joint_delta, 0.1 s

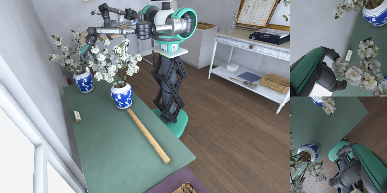R joints 90 85 -71 113 114 -96 118, 367 -273 1271, -3 84 -55, 9 -54 -84, 68, tips 15 5 125, 24 88 126, 6 89 125, -10 40 66, -21 39 59. L joints 93 -5 -89 39 74 -67 9, 629 -60 1168, -1 28 -96, -82 55 16, 61, tips 13 -10 124, 24 -84 125, 6 -89 125, -10 -40 66, -22 -39 60. Torso joints 426. Base. Camera 786 1019 1591, -37 -71 -60, -85 52 -9

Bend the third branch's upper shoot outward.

R500501500501500500500499i500500500m500499500r500500500l500500500 L506507501520497492515485t503495500i499502500m500503500r500499499l501500499 B500500500
